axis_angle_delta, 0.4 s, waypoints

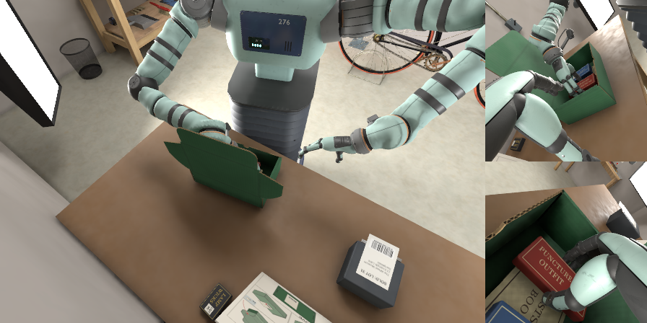R 408 -1 39, 0 2 -100, 16 99 2, 40, tips 14 12 105, 18 64 105, 3 64 105. L 373 205 153, 0 -24 -97, -18 95 -24, 81, tips 13 17 100, 18 -95 102, 4 -96 102. Base. Camera 827 129 761, -53 -18 -83, -26 96 -5

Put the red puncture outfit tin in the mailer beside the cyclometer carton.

right position: 0.0 0.0 -1.0; rotation: -0.18 -0.97 -0.15 0.2; gripper: 2.5; thumb: 0.1 1.7 -0.3; index: 0.0 -1.2 -0.2; middle: 0.0 -0.7 -0.2
left position: 0.0 0.0 0.0; thumb: 0.0 0.0 0.0; index: 0.0 -0.4 -0.3; middle: 0.0 -0.1 0.0
